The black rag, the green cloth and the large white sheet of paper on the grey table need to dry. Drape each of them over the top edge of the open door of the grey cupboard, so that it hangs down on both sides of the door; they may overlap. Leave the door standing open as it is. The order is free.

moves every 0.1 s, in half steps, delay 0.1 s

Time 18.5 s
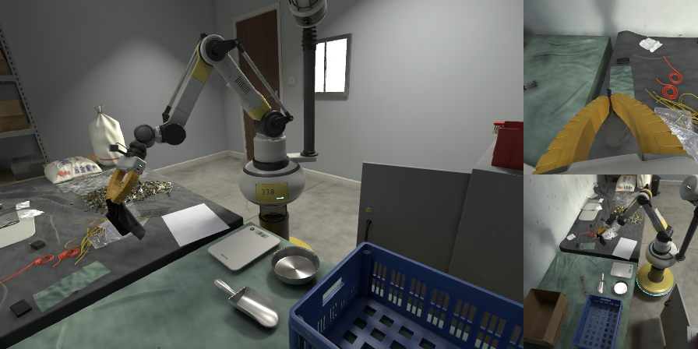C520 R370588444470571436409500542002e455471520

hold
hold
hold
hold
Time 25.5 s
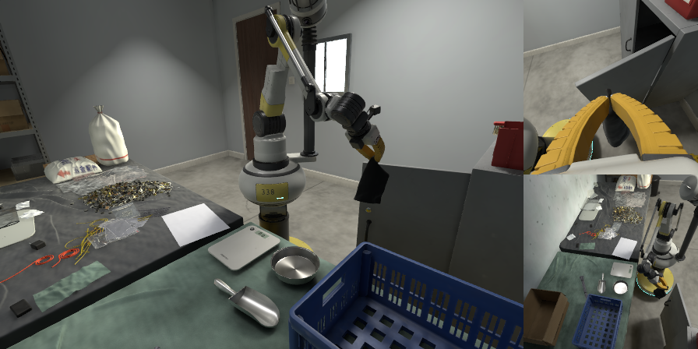C520 R596569467555571544563500422002e522460512

hold
hold
hold
hold
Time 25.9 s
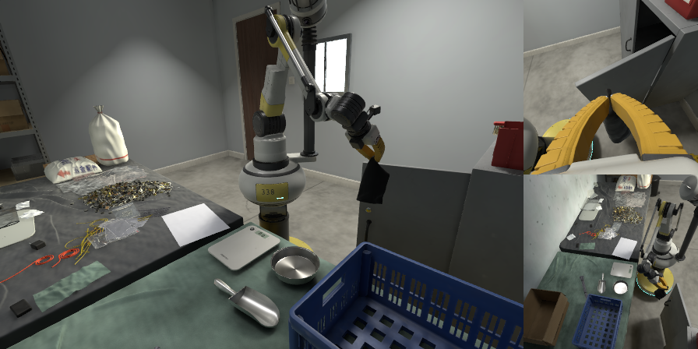C520 R596569467555571544563500422002e522460512

hold
hold
hold
hold
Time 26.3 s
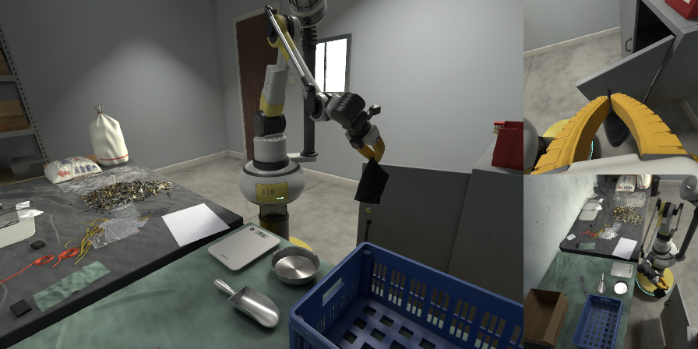C520 R596569467555571544563500422002e522460512

hold
hold
hold
hold
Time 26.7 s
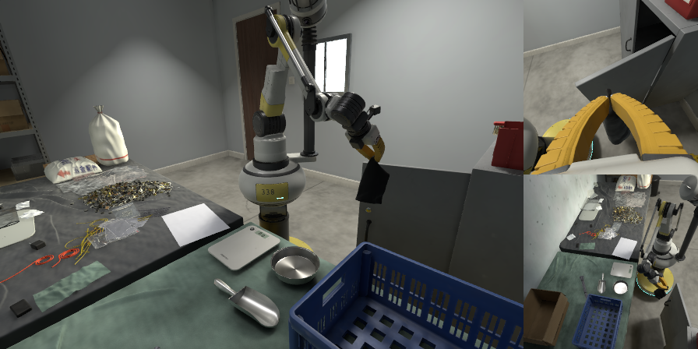C520 R596569467555571544563500422002e522460512

hold
hold
hold
hold
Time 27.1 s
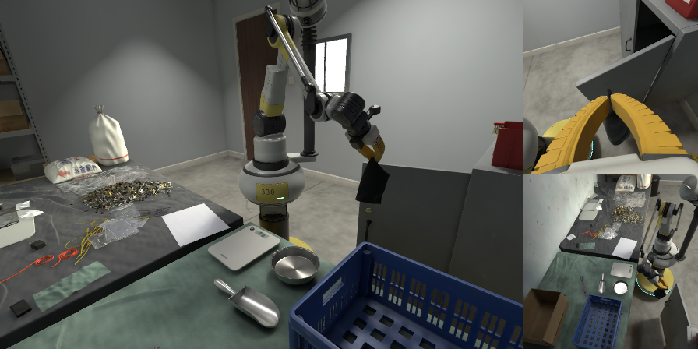C520 R596569467555571544563500422002e522460512

R511502519500498500500
R524506539500496500500
R537508558500494500500
R540510566500492498500
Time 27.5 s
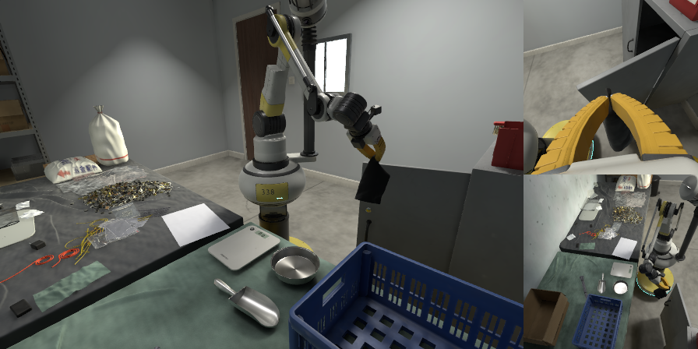C520 R600570472554571545565500424002e524460515

R544510571500492498500
R544510569502492500500
R538510564502494500500
R533512556
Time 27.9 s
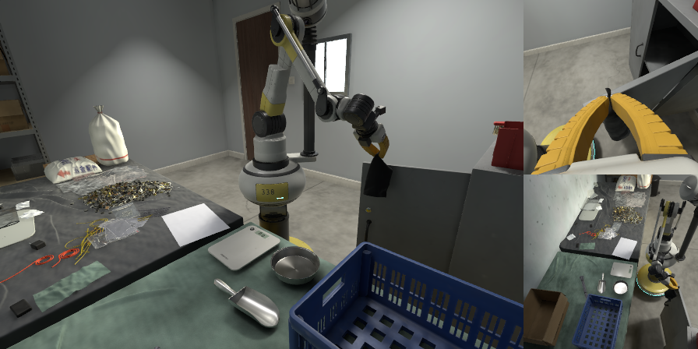C520 R609573488551571549569500428002e528459518

R531510554
R531512552
R529514550
R528518544
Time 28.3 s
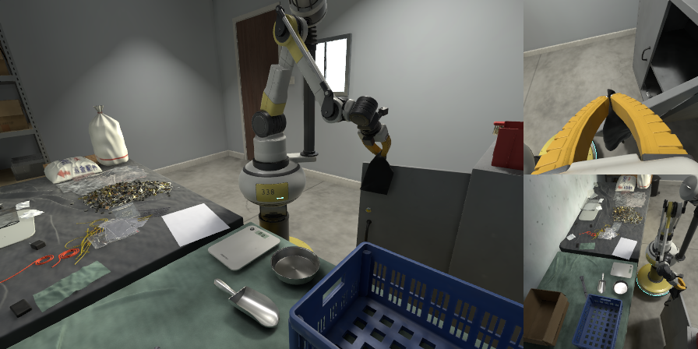C520 R616576500551571549569500428002e531459521

R522524535
R516528527
R513526521
R511522517
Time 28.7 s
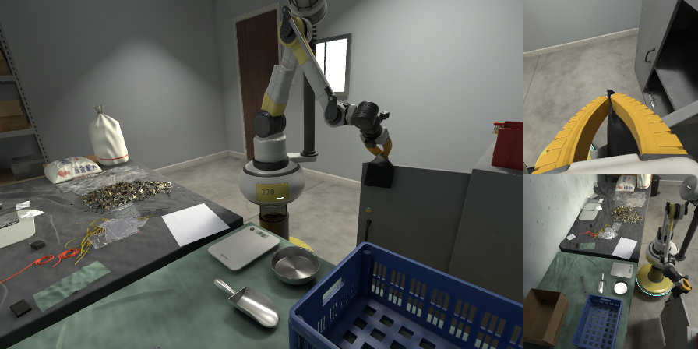C520 R621581507551571549569500428002e536461520

R505514510
hold
hold
hold
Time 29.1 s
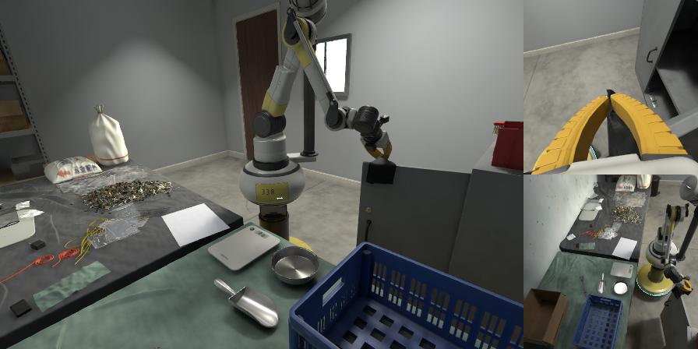C520 R622583509551570549569500428002e537462519

hold
hold
hold
hold
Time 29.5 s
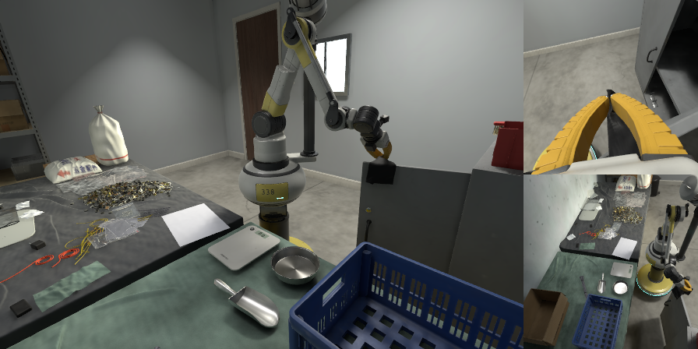C520 R622583509551571549569500428002e537462519

hold
hold
hold
hold
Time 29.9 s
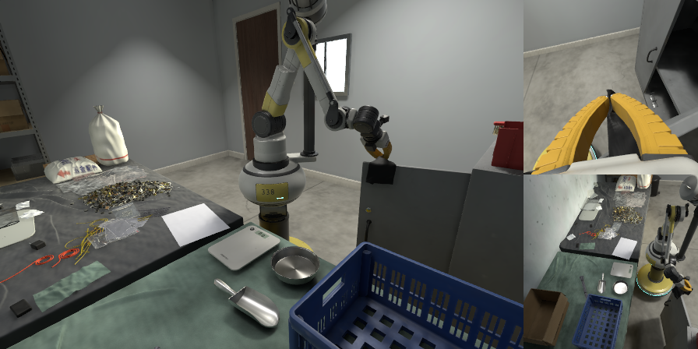C520 R622583509551571549569500428002e537462519

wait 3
R500500500500500500540
R500500500500500500540
R500500500500500500540
R500500500500500500540
R500500500500500500540
R500500500500500500520
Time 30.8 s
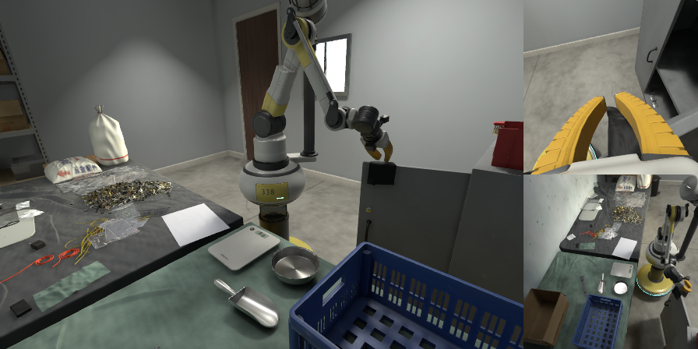C520 R622583509551571549569500428044e537462519

hold
hold
R500488500
R500466500
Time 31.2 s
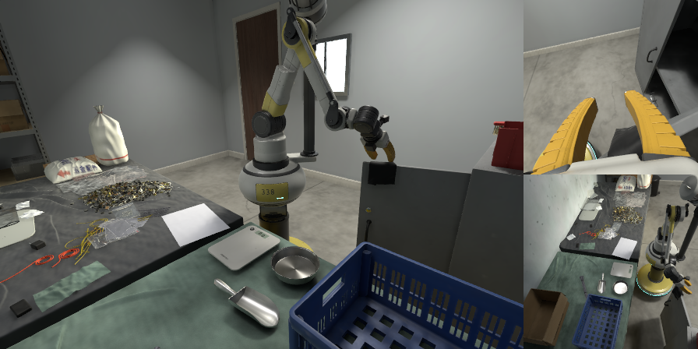C520 R622583509551571549569500428051e537461520

R494444492
R484430473500502500500
R471438450500506500500
R458460429500508498500
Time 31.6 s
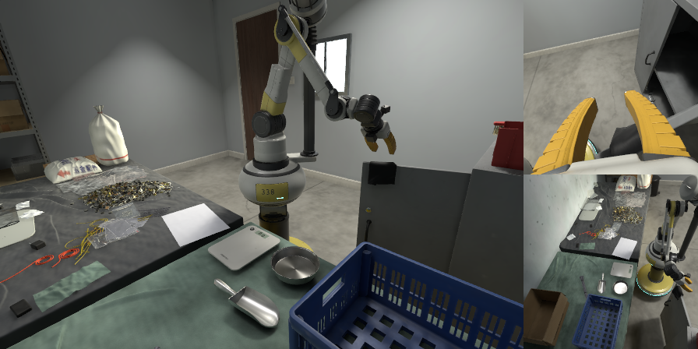C520 R619570505551571549569501427051e526457526

R451480415500508498500
R447488409500508500500
R447492413500508500500
R449492413500508500500
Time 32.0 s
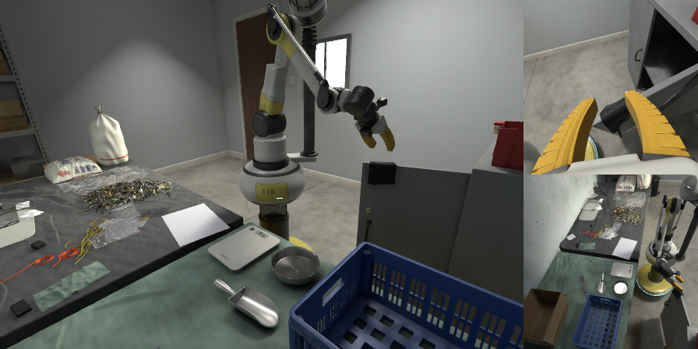C520 R609566486554571545564500423051e522457523

R451492413500508500500
R452492421498506502500
R462494436498506502500
R476496457
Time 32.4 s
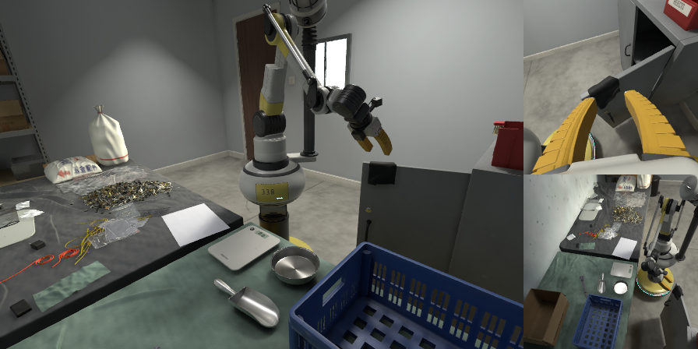C520 R598564469557571543560500420051e520458518

R485500475500502500500
R493500490
R498500498
hold
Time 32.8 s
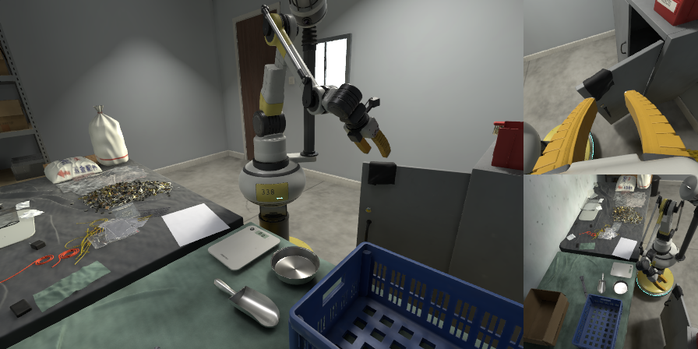C520 R595563464558570542559500419051e520458516

hold
R485504485500508502500
R468508466500518502500
R449512451498526500500
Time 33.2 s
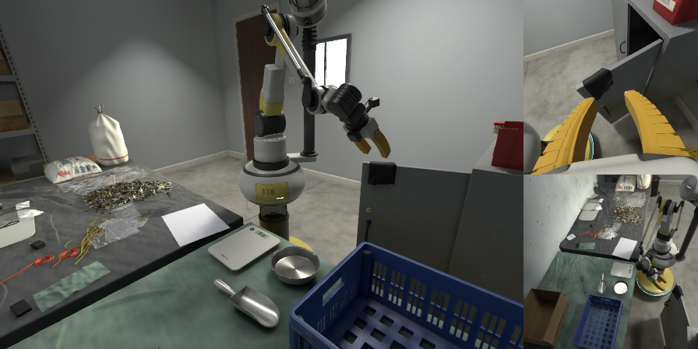C520 R593564462559571539555500417051e518458516

R435514442498534502500
R427514442500536502500
R425514444500536502500
R421514445500538502500
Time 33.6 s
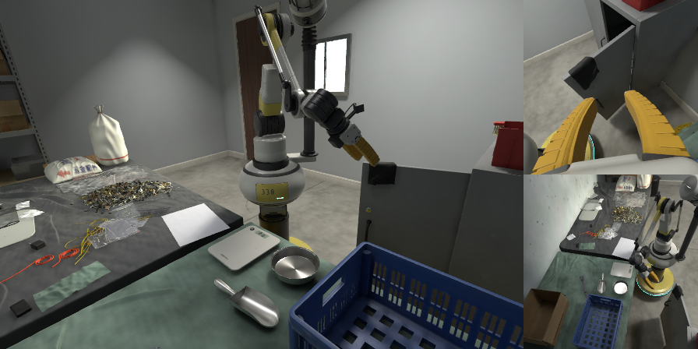C520 R579567450566571523533500406051e513458516

R417514449500538504500
R415514453498536504500
R412514457498536502500
R412514463500538502500
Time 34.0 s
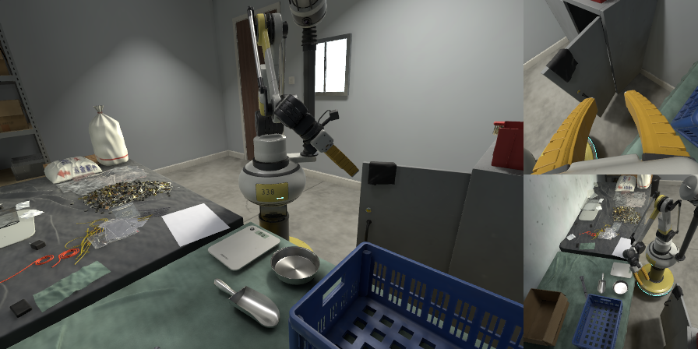C520 R560570439570572504506500400051e507457516

R410512465500538502500
R407512473500538502500
R403512478500538502500
R403512482500538502500
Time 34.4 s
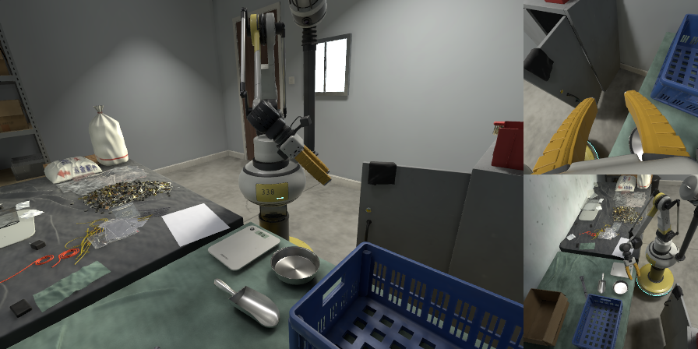C520 R540572432568572485477501403051e502456519

R403512484500538502500
R403512486500536504500
R401512488500536504500
R397512488500538502500
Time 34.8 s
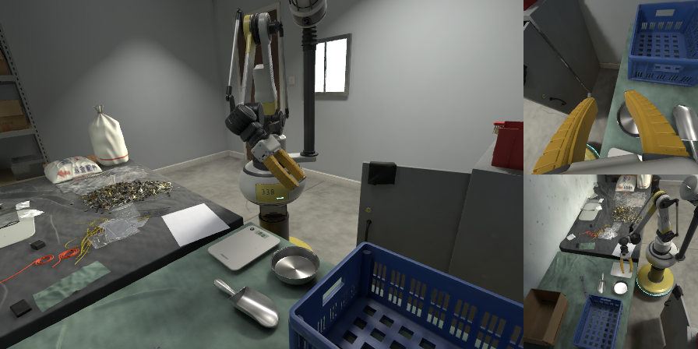C520 R519575429561572466451500413051e498456521

R397512486502538502500
R395514486502538502500
R395516486502538502500
R393518484502538502500
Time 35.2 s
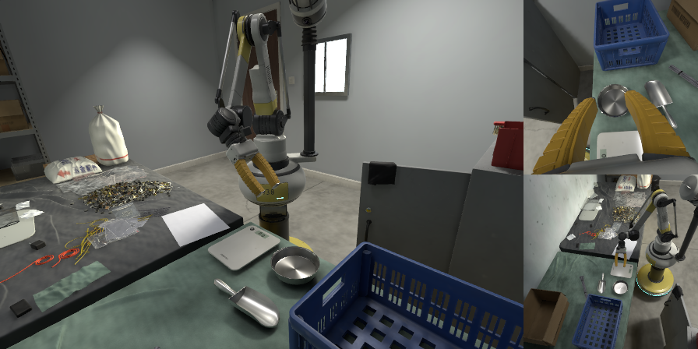C520 R496578426549572451429501430051e493457520

R395518484502536502500
R395518484502536502500
R395520482502534502500
R395522482502534502500
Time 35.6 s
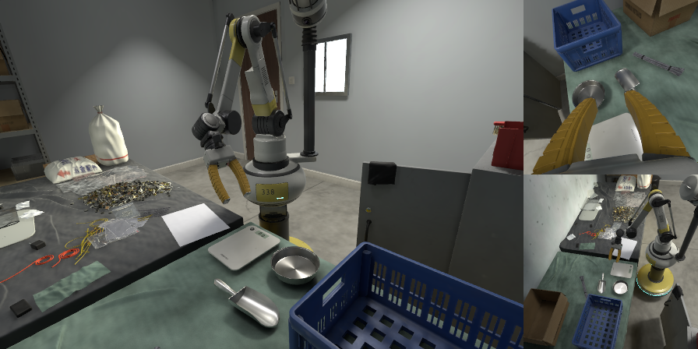C520 R472582423535573441413502451051e486459516

R395522482502534502497
R395522480502532504500
R395524478502530504500
R393526478502530502500
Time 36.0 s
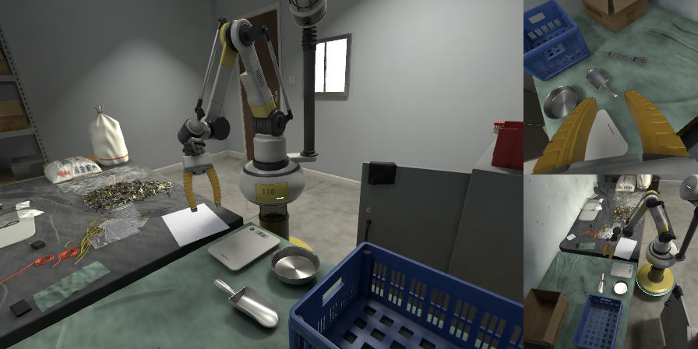C520 R449586419519574435404501473051e477463512

R397528480502530502500
R395530482502530502500
R395532484502528502500
R398532490502528502500
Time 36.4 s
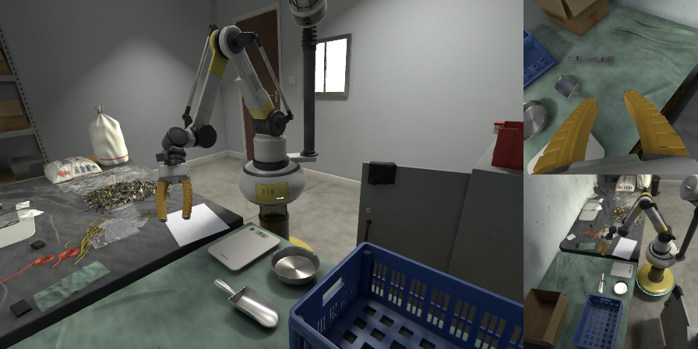C520 R426593415505574433400502495049e468470506

R400534496502528502500
R396534500500528502500
R396536502500528502497
R399536506500526502500
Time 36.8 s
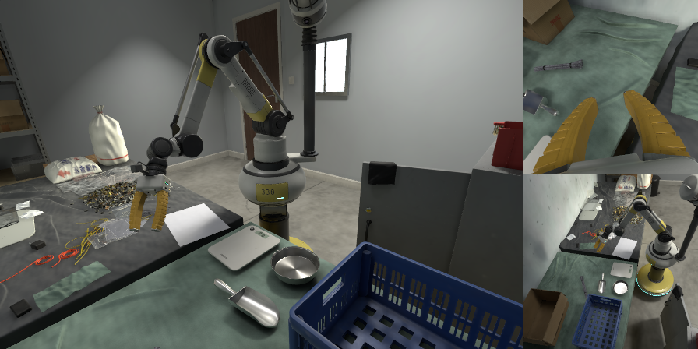C520 R404600414491575434401501515049e458478502

R399538510498526504500
R401538516498526504497
R401538520498528502500
R403538522498528502500
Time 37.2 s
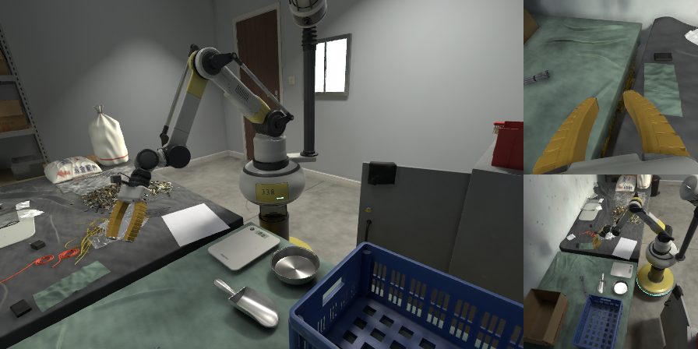C520 R381609417477573436406501534046e448487501

R404540527498526504500
R412538529498524504500
R422534528498522502500
R443526523498516502500
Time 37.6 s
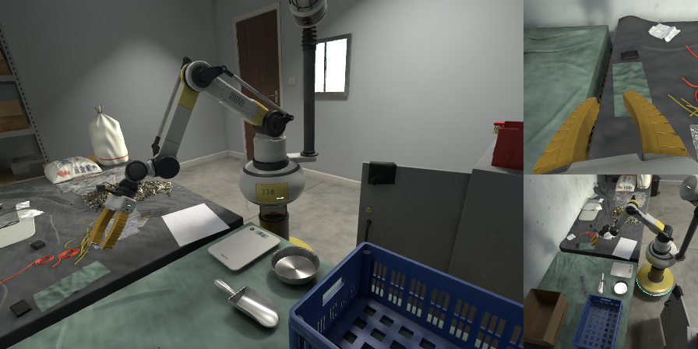C520 R361617423465572440414500551046e440497501

R461518516500512502500
R481508509
hold
hold
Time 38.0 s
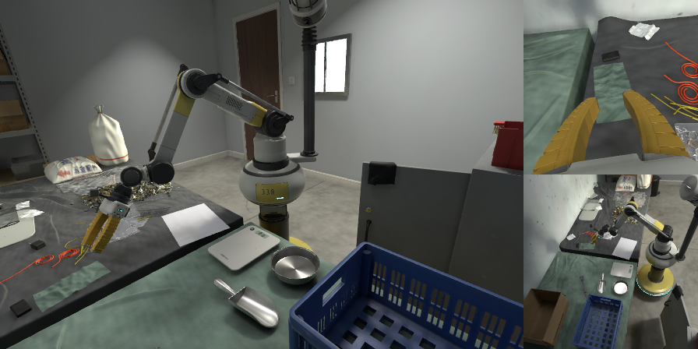C520 R354620426460571442418500557046e437500501

hold
hold
R496518496
R493536490
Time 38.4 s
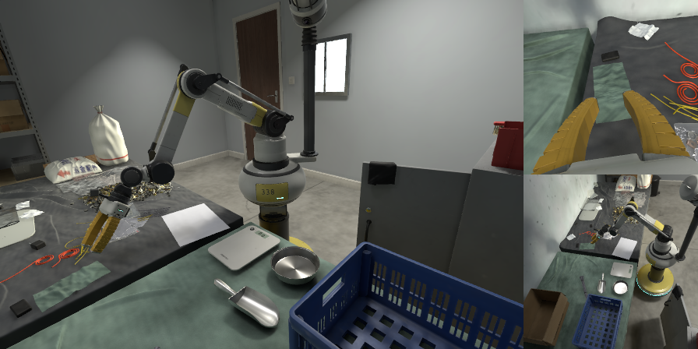C520 R354621426460571442418500557046e437501501

R491550485
R491552487498500500500
R490546491
R494534496
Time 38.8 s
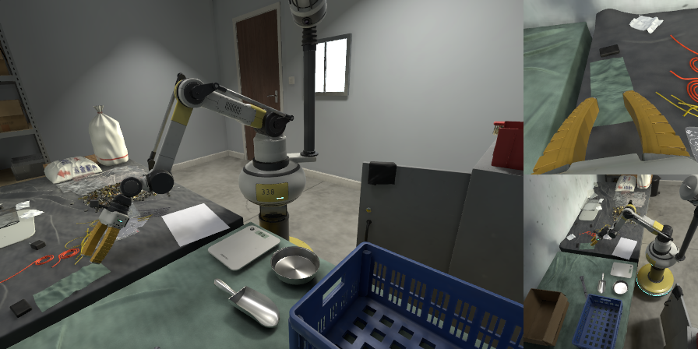C520 R352631423460570441418500557046e433511498

R500530498
R500528500
R500522500
R500514500
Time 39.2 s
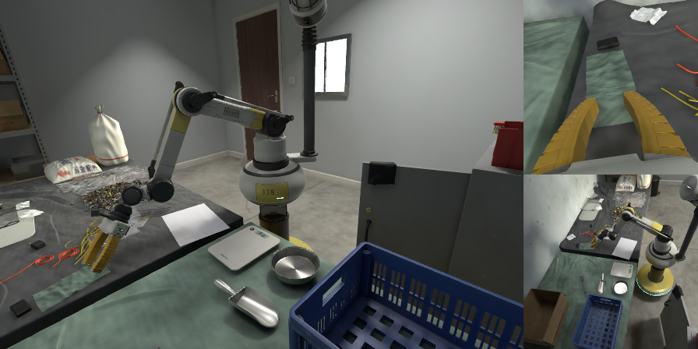C520 R351638423460570441418500557046e432516497

R500508500
R500502500500500500497
R500502500500500500496
R500502500500500500509
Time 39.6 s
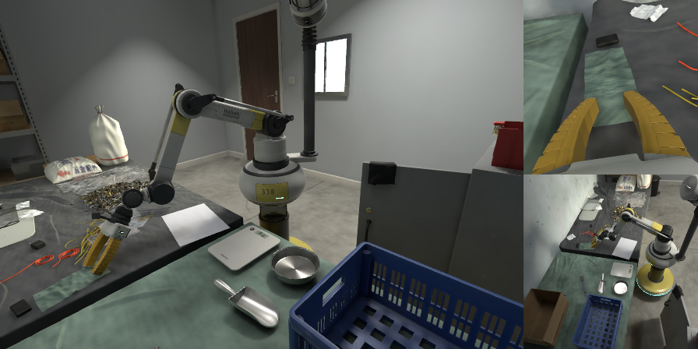C520 R351639423460570441418500557046e431517496

hold
hold
hold
hold
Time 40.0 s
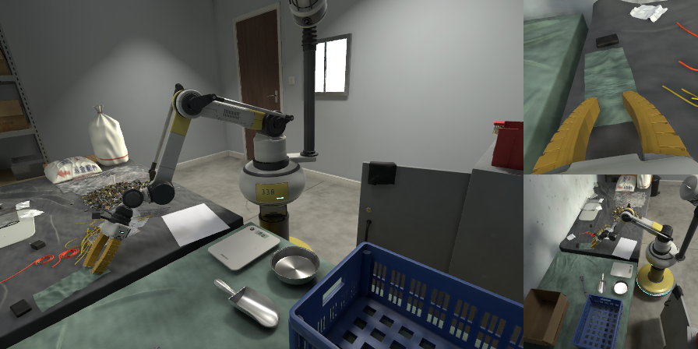C520 R351639423460570441418500557043e431517496

hold
hold
R500502500500500500497
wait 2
R500502500502500498496
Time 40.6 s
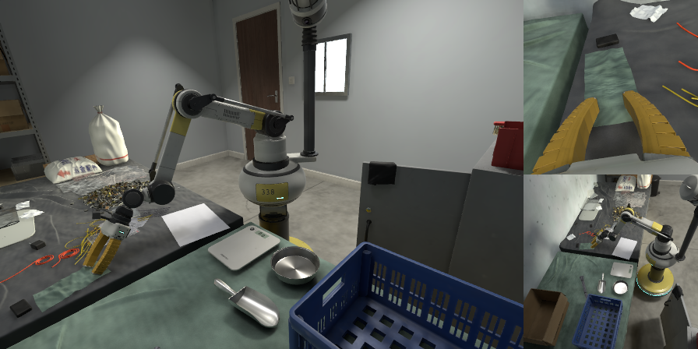C520 R351639423459570441418500557045e431517496

R500502500502500498509
R500504500500500500500
R500504498500500500490
R498504498
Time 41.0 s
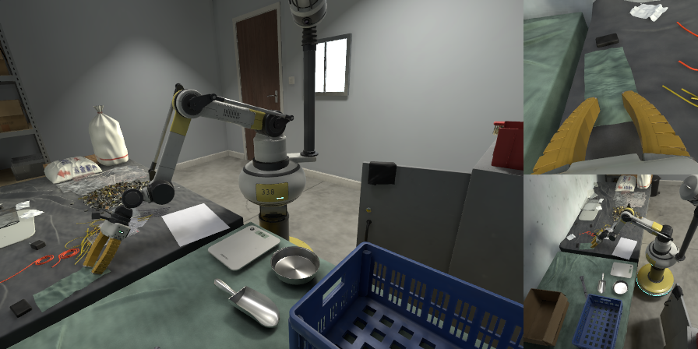C520 R352639423460570442418500557044e432517496

R498504498500500500490
R500504500500500500490
R500504500500500500490
R498504498500500500490
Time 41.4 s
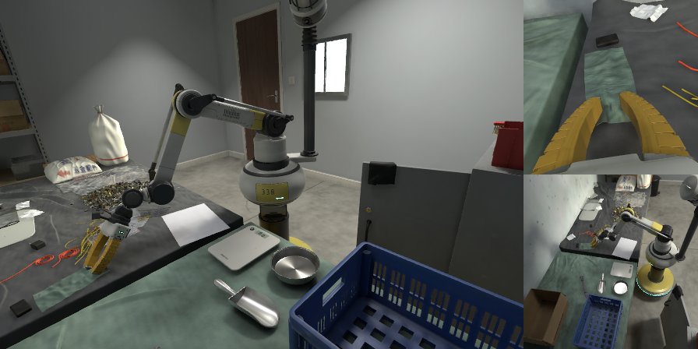C520 R351639423460570442418500557033e431517496

R500504500500500500490
R500506500
R500506500
R500504500500500498490
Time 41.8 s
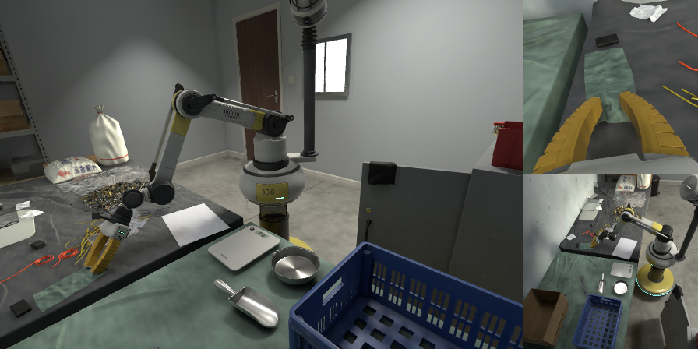C520 R351639423459570442418500557025e431517496

R500504500500500498490
R500504500500500500490
R500504500500500500490
hold
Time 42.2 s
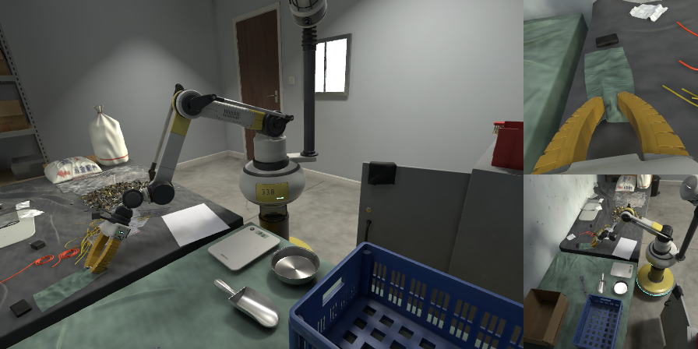C520 R351639423460570441418500557025e431517496

R500504500502500500490
R500504500502500500492
R500504500500500500494
hold
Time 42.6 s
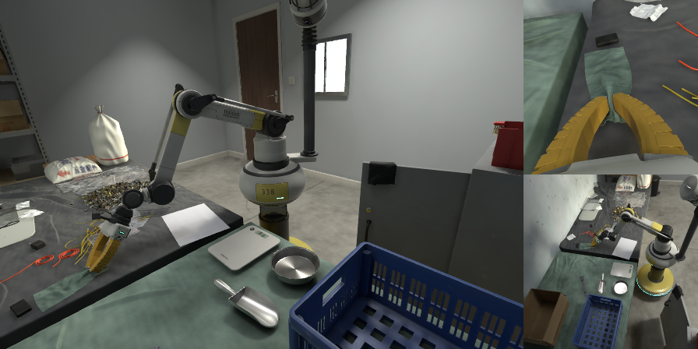C520 R352639423459571442418500557004e431517496

hold
hold
R498488496
R494468494
